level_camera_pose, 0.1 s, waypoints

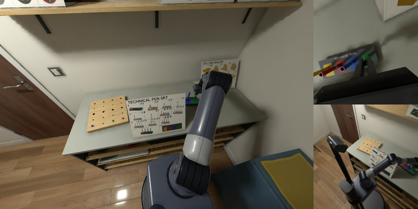R 362 655 696, -2 95 31, 100 0 6, 13. Base. Head -9 49. Camera 1598, 0 76 65, 100 0 0
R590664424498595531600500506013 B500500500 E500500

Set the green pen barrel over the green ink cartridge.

R590664424498595531600500506000 B500499500 E503499
